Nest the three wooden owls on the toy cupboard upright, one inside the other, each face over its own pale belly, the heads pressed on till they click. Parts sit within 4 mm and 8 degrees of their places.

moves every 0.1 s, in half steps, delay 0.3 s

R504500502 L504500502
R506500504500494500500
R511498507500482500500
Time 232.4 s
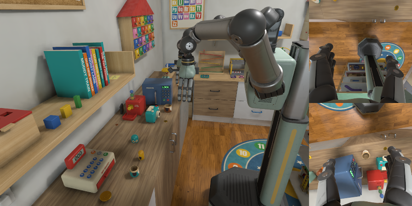C526 R546612570501600500466501406126t500425645i523574647m500574647r477574647e616524600 L537594466500600500533500594126t500576645i523426647m500426647r477426647e574514399

R519496513500464500500
R527496520500444502500
R534496526500428502500t500503500i500496500m500496500r500496500
R538496529500418500500t500507500i500493500m500493500r500493500e524484502
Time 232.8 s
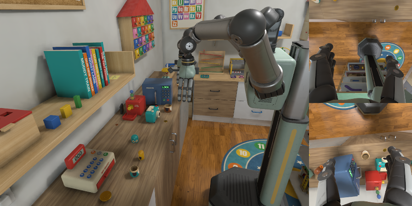C526 R547611571501600500476501403126t500425645i523574647m500574647r477574647e617523600 L537594466500600501533500594126t500576645i523426647m500426647r477426647e574514399

R540498531500414500500t500510500i500490500m500490500r500490500e524484500
R540500531500412500500t500511500i500490500m500490500r500490500e523492506
R538504529500416500500t500509500i500490500m500490500r500490500e515508517
R534506528500424500500t500507499i500489499m500489499r500489499e511510515
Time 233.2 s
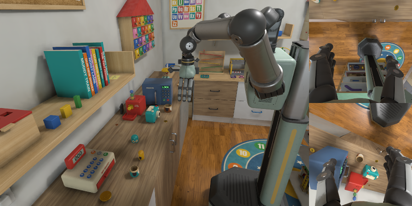C526 R555610577500600500538500407118t500431646i523566647m500566647r477566647e627520604 L537594466500600500533500594126t500576645i523426647m500426647r477426647e574514399

R528508522500440500500t500506499i500489499m500489499r500489499
R521506515502458500500t500506500i500489500m500489500r500489500
R513502507502476500500t500507500i500495500m500495500r500495500
Rt500508499i500494500m500494500r500494500
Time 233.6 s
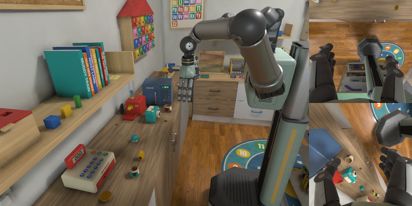C526 R562611583500600499581500441095t500440645i523553646m500553646r477553646e634521609 L537594466500600500533500594126t500576645i523426647m500426647r477426647e574514399

Rt500509500
Rt500502500i500499500m500499500r500499500
Rt500507500i500494500m500494500r500494500
Rt500499500i500499500m500499500r500499500
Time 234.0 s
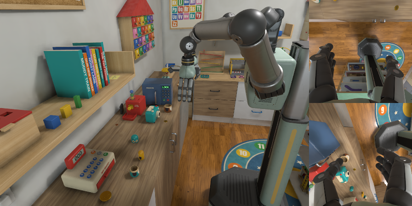C526 R563612584500600500587500451080t500448645i523546646m500546646r477546646e635521609 L537594466500600501533500594126t500576645i523426647m500426647r477426647e574514399

R504502502t500503500i500499500m500499500r500499500
R506502502t500504500i500499500m500499500r500499500
Rt500515499i500493500m500493500r500493500
Rt500501500i500501500m500501500r500501500
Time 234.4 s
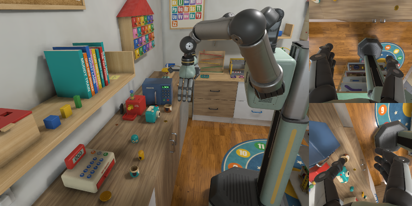C526 R563612584500600500587500450075t500451645i523543646m500543646r477543646e635521609 L537594466500600500533500594126t500576645i523426647m500426647r477426647e574514399

R504500502t500499500i500502500m500502500r500502500
Rt500496500
B501500501
B507499510
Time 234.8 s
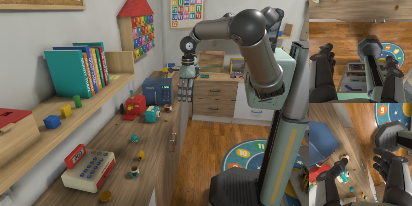C526 R563612584500600500587500450066t500457645i523541646m500541646r477541646e635521609 L537594466500600500533500594126t500576645i523426647m500426647r477426647e574514399

B517498524
L498502502 B528497540
B537497554
B543496564
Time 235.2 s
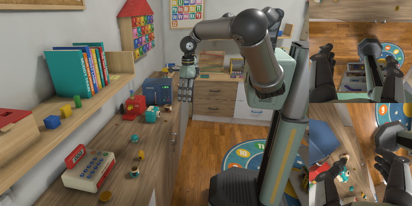C526 R560611583500600500588500452071t500455645i523543646m500543646r477544646e633521609 L537594465499600501531500595126t500576645i523426647m500426647r477426647e574514399

B547495569
B548495570
B544496566
B539498559
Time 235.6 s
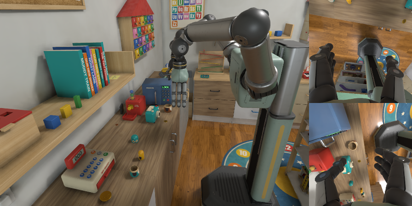C526 R524612570500600500595500470071t500455645i523544646m500544646r477544646e589521609 L523594449500600500512500599126t500576645i523426647m500426647r477426647e574515391

B532498546
R502502506498500500500 B523498531
B512499517
hold
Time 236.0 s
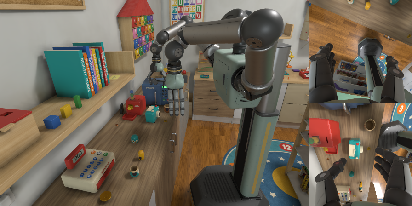C526 R496612551500600501599500487071t500455645i523544646m500544646r477544646e553521602 L517594432500600501494499600126t500576645i523426647m500426647r477426647e577514384

hold
hold
hold
R496504502
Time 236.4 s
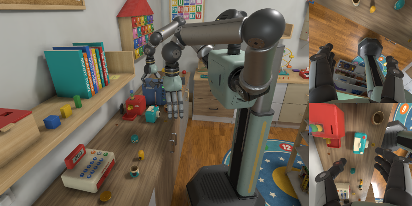C526 R492612548500600500600500490071t500455645i523544646m500544646r477544646e547521601 L516594430500600500491500600126t500576645i523426647m500426647r477426647e577514383

hold
hold
hold
R504500502 L496510504t500498500i500502500m500502500r500502500
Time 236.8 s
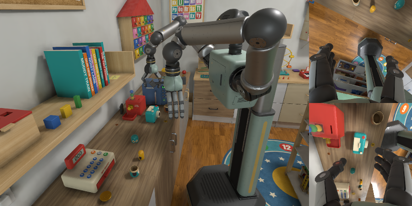C526 R491612548500600500600500490071t500455645i523544646m500544646r477544646e547521600 L516594429500600500491500600126t500576645i523426647m500426647r477426647e577514384

L484522505500502500500t500494500i500506500m500506500r500506500
L470536508500504500500t500491500i500509500m500509500r500509500
L461548511500504500500t500490500i500510500m500510500r500510500
L453560511500506500500t500490500i500510500m500510500r500510500
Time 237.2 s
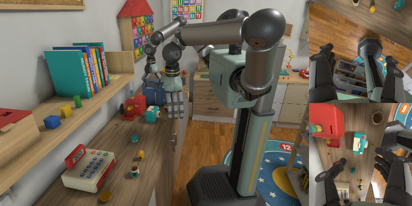C526 R492612547500600500600500490071t500455645i523544646m500544646r477544646e547521601 L515596430500600500492500600126t500575645i523427647m500427647r477427647e576515384

L449570512500506500500t500492500i500510500m500510500r500510500
L445576514500506502500t500493500i500511500m500511500r500511500
L441578516500508502500t500494500i500511500m500511500r500511500e423552515
L441582514500508502500t500494500i500511500m500511500r500511500e421558518
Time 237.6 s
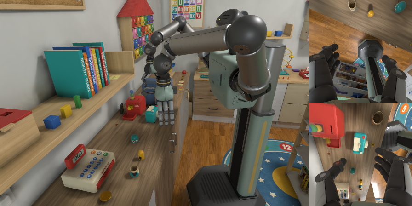C526 R491612547500600500600500490071t500455645i523544646m500544646r477544646e547521601 L504609432501600500496500600103t500562646i523441647m500441647r477441647e563519387

L443584514500506502500t500493500i500511500m500511500r500511500e425568515
L445584514500506502500t500492499i500511500m500511500r500511500e431566521
L447584514500506502500t500491499i500512500m500512500r500512500e435570523
L449580512500506502500t500490500i500505500m500505500r500505500e440572524
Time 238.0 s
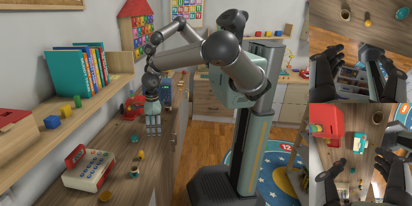C526 R491612547500600500600500490071t500455645i523544646m500544646r477544646e547521601 L490627434500600500501500600084t500556646i523454647m500454647r477454647e548530391

L453578511500506502500t500490500i500505500m500505500r500505500e446568528
L459568511500506502500t500490500i500504500m500504500r500504500e456560527
L467556508500504502500t500490500e463560521
L474542508500504502500t500498500e471550518
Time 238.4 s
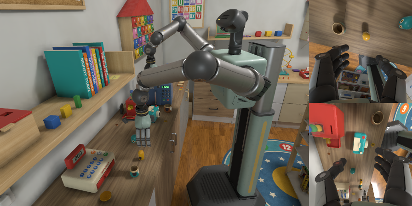C526 R491612547500600500600500490071t500455645i523544646m500544646r477544646e547521601 L479646437501600500506500600065t500546645i523463647m500463647r477463647e535544397

L484530505t500489498i500507499m500507499r500507499
L494514504t500498500i500501500m500501500r500501500
Lt500497500i500501500m500501500r500501500
Li500497500m500497500r500497500
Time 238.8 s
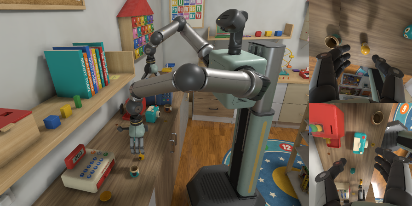C526 R491612547500600500600500490071t500455645i523544646m500544646r477544646e547521601 L472655437500600500509500600054t500539645i523467647m500467647r477467647e531551399

Lt500499500
hold
hold
L504498504
hold
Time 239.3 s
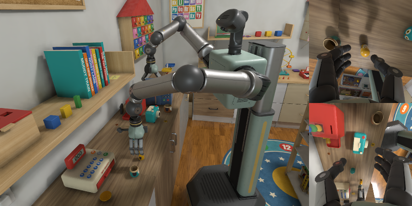C526 R491612547500600500600500490071t500455645i523544646m500544646r477544646e547521601 L472656438500600500509500600050t500535645i523467647m500467647r477467647e530553400

L504498504
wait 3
L504502506t500497500i500503500m500503500r500503500
L507506512t500495500i500505500m500505500r500505500
L509514517
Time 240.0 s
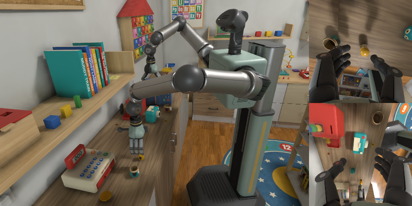C526 R491612547500600500600500490071t500455645i523544646m500544646r477544646e547521601 L472656438500600500509500600050t500535645i523467647m500467647r477467647e530552400

L509520519i500502500m500502500r500502500
L507528514t500499500i500501500m500501500r500501500
L507534508t500496500i500504500m500504500r500504500
L504530504t500493500i500507500m500507500r500507500
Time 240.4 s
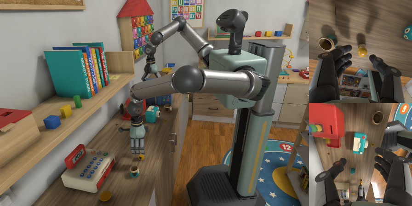C526 R491612547500600500600500490071t500455645i523544646m500544646r477544646e547521601 L473658440500600500509500600043t500531645i523471647m500471647r477471647e529553401

L504520502t500490500i500510500m500510500r500510500
L502508502t500498500i500501500m500501500r500501500
L502504502t500494498i500503499m500503499r500503499
Lt500499500i500502500m500501500r500502500
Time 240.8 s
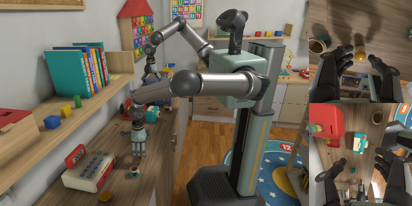C526 R491612547500600500600500490071t500455645i523544646m500544646r477544646e547521601 L474665442500600500509500600034t500527645i523475647m500475647r477475647e528557402

Lt500499500i500501500m500501500r500501500
Lt500497500i500501500m500502500r500501500
Lt500493498i500502499m500504499r500502499
Lt500492498i500503499m500505499r500503499
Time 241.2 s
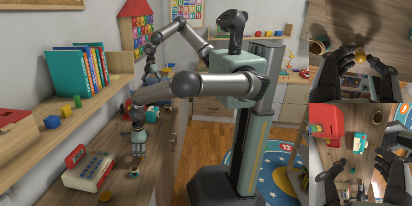C526 R491612547500600500600500490071t500455645i523544646m500544646r477544646e547521601 L474666442500600500509500600028t500523645i523479646m500478647r477479646e528558402

Lt500492497i500504499m500506498r500504499
Lt500494498m500507498
Lm500508498
hold
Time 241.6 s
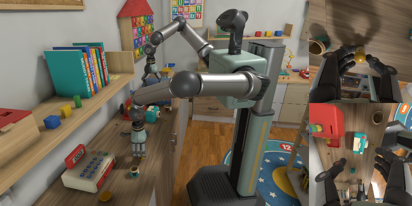C526 R491612547500600500600500490071t500455645i523544646m500544646r477544646e547521601 L474665442500600500509500600026t500520644i523482646m500477647r477482646e528558402

L504492502
L504482502500494500500m500509498
L502474498500480500500
L499470492498464500500
L499472486498442500500
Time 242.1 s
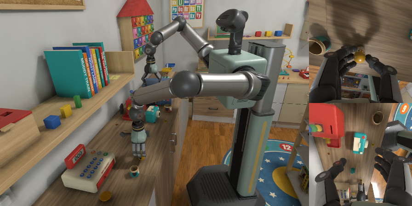C526 R491612547500600500600500490071t500455645i523544646m500544646r477544646e547521601 L474664441500600500508500600025t500520644i523483645m500477647r477483645e528557401

L497476482500424500500
L496482478500414500500
L496484478498410500500
L499486480498410498500
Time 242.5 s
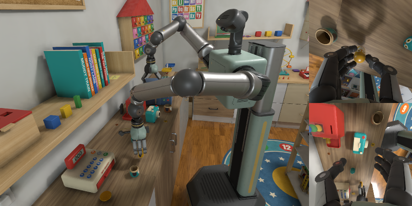C526 R491612548500600500600500490071t500455645i523544646m500544646r477544646e547521601 L473659439500600500474500597025t500520644i523483645m500477647r477483645e529557398

L498486478498408498500e500506498
L498484478498410500500e502494500
L496482478500408500500e502492500
L498486478500408500500e500498500
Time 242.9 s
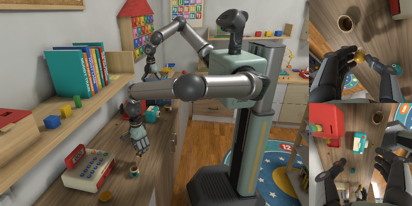C526 R491612547500600500600500490071t500455645i523544646m500544646r477544646e547521601 L472655434501600499419501559025t500520644i523483645m500477647r477483645e531558396

L496486478498410500500e502500498
L496486476500408500500e500498500
L496488478500408500500e500504498
L498492478500408498500e500502500
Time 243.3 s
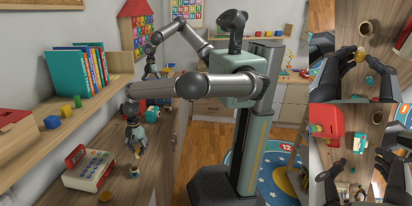C526 R491612547500600500600500490071t500455645i523544646m500544646r477544646e547521601 L471652429501600500400501503025t500520644i523483645m500477647r477483645e532556394

L498496478500408498500e500508498
L496496478500408500500e501516492
L498498478500410500500e501514492
L498500478500408500500e502510494
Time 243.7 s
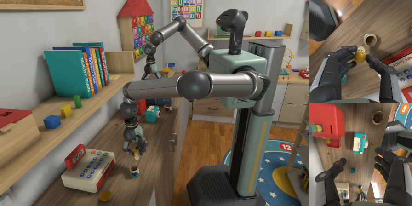C526 R491612547500600500600500490071t500455645i523544646m500544646r477544646e547521601 L470650423502600501427502431025t500520644i523483645m500477647r477483645e534555392

L498502478500410500500e500516494
L499506480500416500500e501520492
L499508482500424500500e498514498
L501508488500444500500e498504502
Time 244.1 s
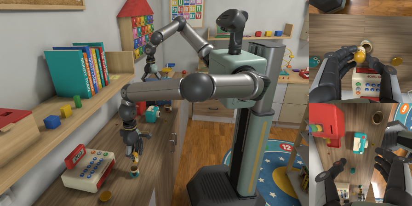C526 R491612547500600500600500490071t500455645i523544646m500544646r477544646e547521601 L468650418500600503487503401025t500520644i523483645m500477647r477483645e535557389

L502504494500466502500e494508504
L502502500500484500500
hold
Lt500495499m500510497
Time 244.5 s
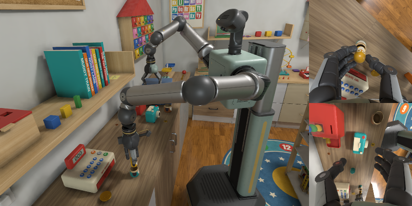C526 R491612547500600500600500490071t500455645i523544646m500544646r477544646e547521601 L468652414499600503535503407025t500520644i523483645m500477647r477483645e536558387

hold
L504500502
L502506502
L502514502
